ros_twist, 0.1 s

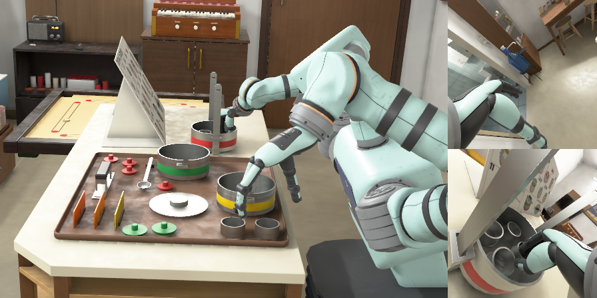R 418 -603 32, 7 -10 -99, 57 -81 12, 0, tips 12 32 104, 19 45 105, 6 45 105. L 386 429 268, 0 0 -100, -87 -50 0, 81, tips 13 10 103, 18 -89 104, 3 -90 105. Base. Camera 485 1281 640, -3 -94 -33, -100 2 5

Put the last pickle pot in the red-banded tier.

right_twist: {linear: {x: 0.000, y: 0.000, z: 0.000}, angular: {x: 0.00, y: 0.00, z: 0.00}}
right_gripper: {position: 0.001}
right_thumb: {thumb_x: 0.000, thumb_y: 0.000, thumb_z: 0.000}
right_index: {index_x: 0.002, index_y: 0.017, index_z: 0.001}
right_middle: {middle_x: 0.002, middle_y: 0.017, middle_z: 0.002}
left_twist: {linear: {x: 0.000, y: 0.000, z: 0.000}, angular: {x: 0.00, y: 0.00, z: 0.00}}
left_gripper: {position: 0.081}
left_thumb: {thumb_x: 0.000, thumb_y: 0.000, thumb_z: 0.000}
left_index: {index_x: 0.000, index_y: 0.000, index_z: 0.000}
left_middle: {middle_x: 0.000, middle_y: 0.000, middle_z: 0.000}
cmd_vel: {linear: {x: 0.000, y: 0.000}, angular: {z: 0.00}}
